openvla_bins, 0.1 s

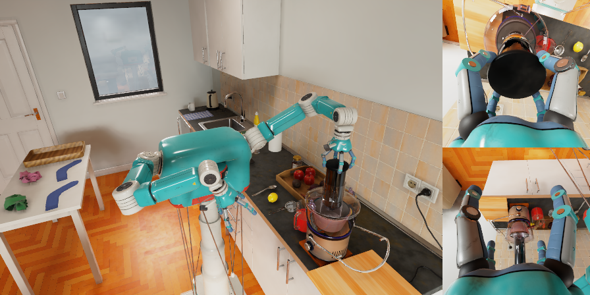R 57 240 1013, 46 73 50, 35 -67 65, 126, tips 0 -73 123, 72 0 123, 0 72 123, -72 0 123. L 482 73 1132, 5 90 42, -98 -5 20, 83, tips 0 50 123, 48 0 123, 0 -47 123, -48 0 123. Base. Camera 1046, -6 -90 -43

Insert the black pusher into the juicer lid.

128 128 128 128 128 128 255 128 128 128 128 128 128 128 128 128 128 128 128 129 138 133 128 128 128 139 128 128 128 128 128 128 128 128 128 128 128 128 128 128 128
